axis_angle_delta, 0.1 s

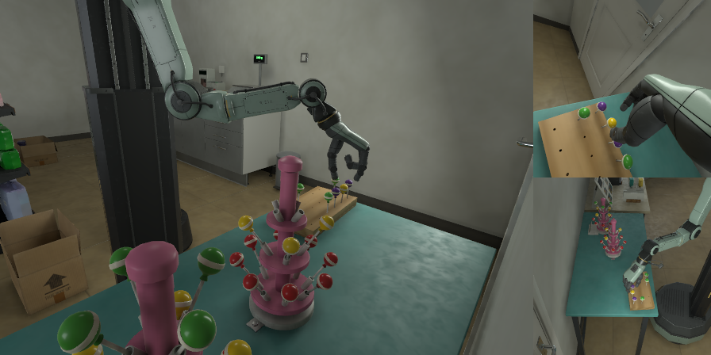R 435 461 121, 0 -1 -100, 61 79 -1, 27, tips 20 24 149, 20 88 150, 8 52 90, -13 48 80. Base. Camera 993 -219 418, -77 54 -35, 57 82 3

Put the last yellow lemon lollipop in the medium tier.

position: 0.0 0.0 -0.4; rotation: 0.97 0.11 -0.21 0.6; gripper: 2.7; thumb: 0.0 0.0 0.0; index: 0.0 0.0 0.0; middle: 0.0 0.0 0.0; ring: 0.0 0.0 0.0
base: 0.0 0.0 0.0
